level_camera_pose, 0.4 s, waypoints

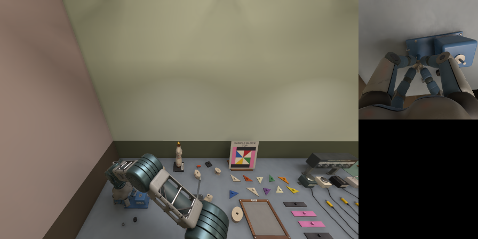R -321 797 382, 0 100 0, 59 0 -81, 21, tips 0 -20 157, 20 0 157, 0 20 157, -20 0 157. Base. Camera 868, 0 51 86, 100 0 0
R420699346500600500559500419021t500500500i500500500m500500500r500500500 B500500500

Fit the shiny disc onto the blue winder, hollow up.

R420699346500600500559500419029t500495500i505500500m500505500r495500500
